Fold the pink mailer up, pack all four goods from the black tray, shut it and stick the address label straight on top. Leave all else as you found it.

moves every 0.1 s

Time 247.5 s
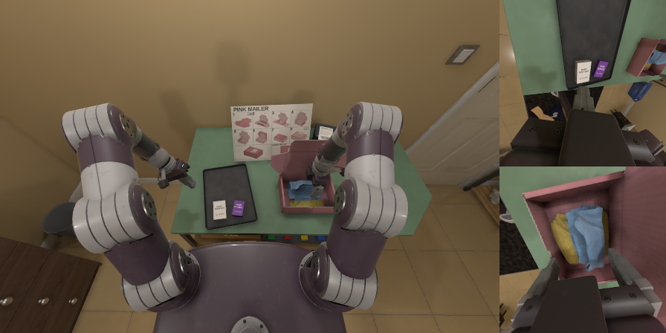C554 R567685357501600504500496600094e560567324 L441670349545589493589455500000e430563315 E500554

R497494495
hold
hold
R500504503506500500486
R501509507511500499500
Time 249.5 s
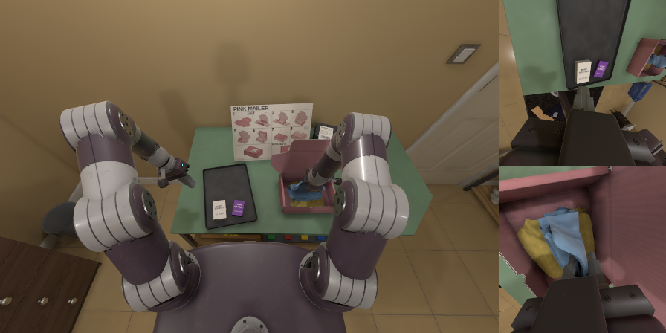C554 R568695364507594533501467594022e559574324 L441669349545589493589455500000e430562315 E500554

L501499499
R500499499
R500496499
R501486499499500500500
R501475499497500500500
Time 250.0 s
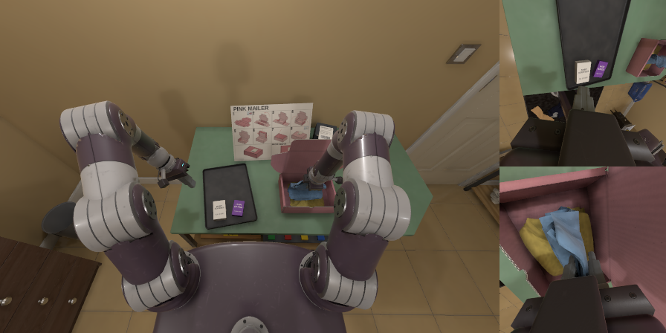C554 R568691364507595532501468595022e559572323 L441669349545589493589455500000e430562315 E500554

R501469500496500501500
R501469502497499501500
R502470505
R502471508499500500500
R502471511
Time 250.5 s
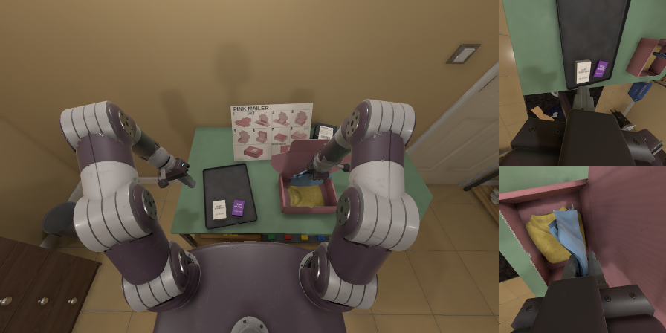C554 R569675367506596528500472596022e558561317 L441669349545589493589455500000e430562315 E500554

R502473510
R501483506
R501493502
hold
hold
R500506506506500499500
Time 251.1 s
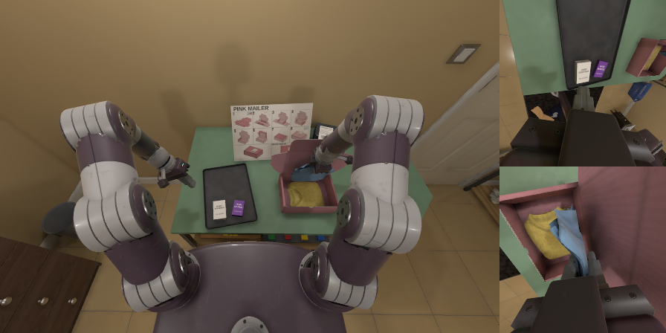C554 R569670369506596528500472596022e557557314 L441669349545589493589455500000e430562315 E500554

R500513512511501498500
R500519512513501498500
R500522508512501498500
R500522503509500499500
R500520499505500499500
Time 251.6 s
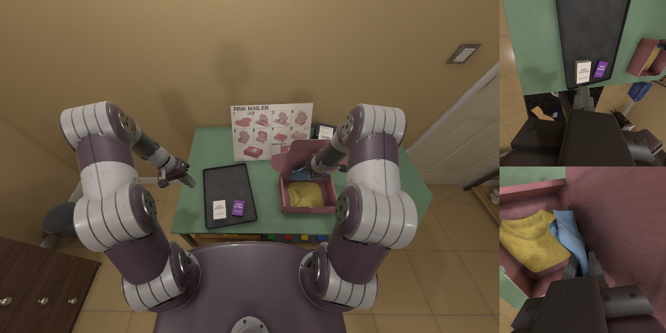C554 R569680374509589545500455589022e558566319 L441669349545589493589455500000e430562315 E500554

R500518492
R500518486
R501519481
R501522477498501500500
R500523474497501500500
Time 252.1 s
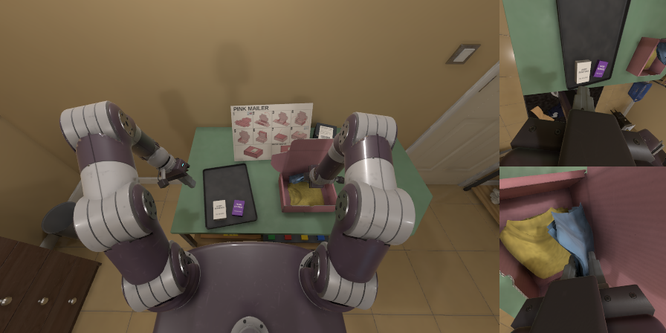C554 R569689369509587548501451587022e560572321 L441669349545589493589455500000e430562315 E500554

R500528467494499498500
R501529467492499498500
R501528470492499498500
R501521480
R501507495
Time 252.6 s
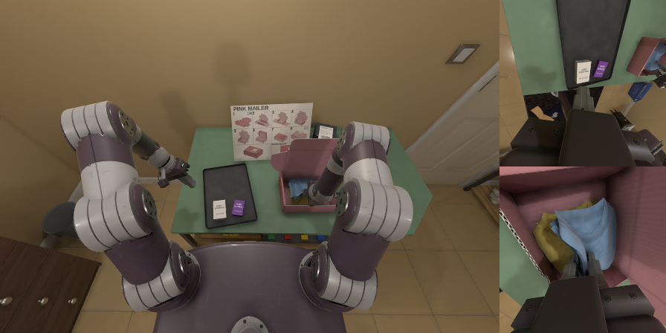C554 R569701355510590542500458591022e561580323 L441669349545589493589455500000e430562315 E500554

hold
hold
R500498499
hold
R500499500500500500526
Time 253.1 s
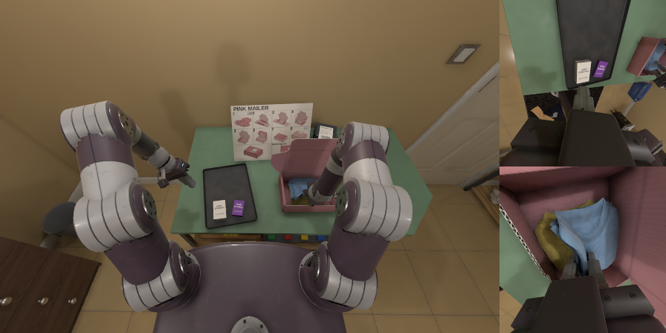C554 R569701355510590542500458591022e561580323 L441669349545589493589455500000e430562315 E500554

R500498501
R499497500
R499495497
R500491494498500500500
R500484492494500501500e498483487 Le500500502
